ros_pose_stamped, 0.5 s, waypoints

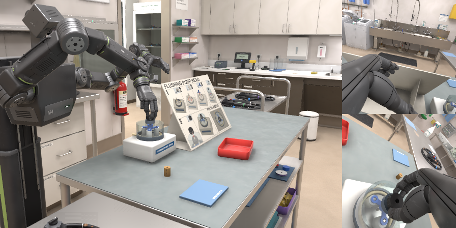R 524 3 1056, 0 0 -100, 67 -74 0, 26, tips 11 19 104, 20 58 105, 5 58 105, -8 35 47, -18 35 43. L 456 302 1199, 26 -75 -61, -96 -23 -14, 81, tips 13 10 103, 18 -89 104, 3 -89 105, -11 -90 102, -24 -88 86. Base. Camera 898 -1100 1345, -25 94 -24, 97 26 1
right_pose: {position: {x: 0.5240, y: 0.0028, z: 1.0561}, orientation: {x: -0.933, y: -0.360, z: 0.002, w: 0.000}}
right_gripper: {position: 0.0260}
right_thumb: {thumb_x: 0.0109, thumb_y: 0.0193, thumb_z: 0.1044}
right_index: {index_x: 0.0200, index_y: 0.0577, index_z: 0.1049}
right_middle: {middle_x: 0.0046, middle_y: 0.0581, middle_z: 0.1049}
right_ring: {ring_x: -0.0083, ring_y: 0.0349, ring_z: 0.0471}
right_little: {little_x: -0.0181, little_y: 0.0350, little_z: 0.0426}
left_pose: {position: {x: 0.4558, y: 0.3023, z: 1.1990}, orientation: {x: 0.684, y: -0.581, z: 0.381, w: 0.224}}
left_gripper: {position: 0.0806}
left_thumb: {thumb_x: 0.0126, thumb_y: 0.0103, thumb_z: 0.1033}
left_index: {index_x: 0.0178, index_y: -0.0890, index_z: 0.1043}
left_middle: {middle_x: 0.0033, middle_y: -0.0895, middle_z: 0.1053}
left_ring: {ring_x: -0.0106, ring_y: -0.0901, ring_z: 0.1021}
left_little: {little_x: -0.0237, little_y: -0.0879, little_z: 0.0858}
base: {forward: 0.0000, left: 0.0000, turn_left: 0.000}

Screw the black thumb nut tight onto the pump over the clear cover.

right_pose: {position: {x: 0.5236, y: 0.0025, z: 1.0562}, orientation: {x: -0.594, y: -0.804, z: 0.001, w: 0.001}}
right_gripper: {position: 0.0412}
right_thumb: {thumb_x: 0.0122, thumb_y: 0.0121, thumb_z: 0.1044}
right_index: {index_x: 0.0200, index_y: 0.0651, index_z: 0.1050}
right_middle: {middle_x: 0.0056, middle_y: 0.0663, middle_z: 0.1050}
right_ring: {ring_x: -0.0083, ring_y: 0.0339, ring_z: 0.0502}
right_little: {little_x: -0.0172, little_y: 0.0330, little_z: 0.0457}
left_pose: {position: {x: 0.4555, y: 0.3009, z: 1.1996}, orientation: {x: 0.684, y: -0.581, z: 0.381, w: 0.223}}
base: {forward: 0.0002, left: 0.0000, turn_left: 0.000}
